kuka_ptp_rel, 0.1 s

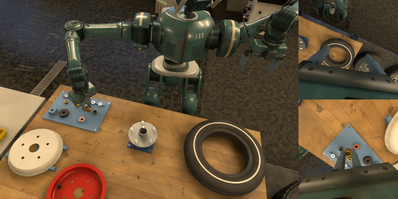R joints 102 82 -103 104 -88 88 -26, 399 -436 116, 0 1 -100, 74 -67 0, 19. L joints -2 129 34 115 -42 96 -139, 309 279 363, 0 0 -100, 0 100 0, 110. Torso joints 400. Base. Camera 981 -126 894, -65 -2 -76, -8 100 5

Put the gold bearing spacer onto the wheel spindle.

R: PTP_REL {A1 -0.46, A2 -2.95, A3 1.59, A4 0.90, A5 0.91, A6 0.63, A7 3.84}
R: GRIP(0.4)
L: PTP_REL {A1 -0.07, A2 -0.21, A3 -0.17, A4 0.49, A5 -0.26, A6 -0.38, A7 0.19}
SET_torso({t1 3.0})
